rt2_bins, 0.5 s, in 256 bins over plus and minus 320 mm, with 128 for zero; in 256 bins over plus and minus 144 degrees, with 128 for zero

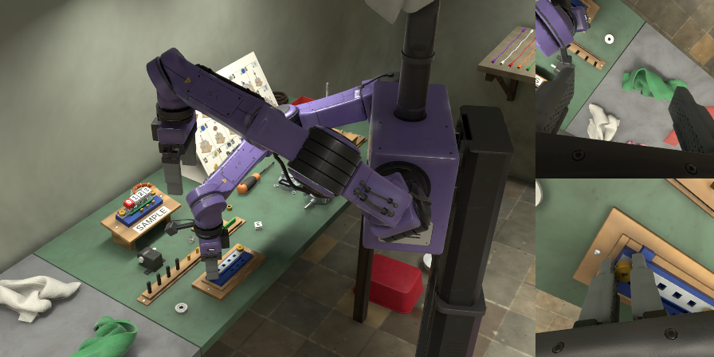R 484 97 865, 0 0 -100, 30 -95 0, 17. L 489 235 1239, 0 0 -100, 0 100 0, 94. Base. Camera 159 1236 1916, 13 -82 -55, -99 -15 -1

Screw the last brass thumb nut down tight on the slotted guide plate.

0 128 128 128 128 128 71 254 128 128 128 128 128 128 0 128 128 128
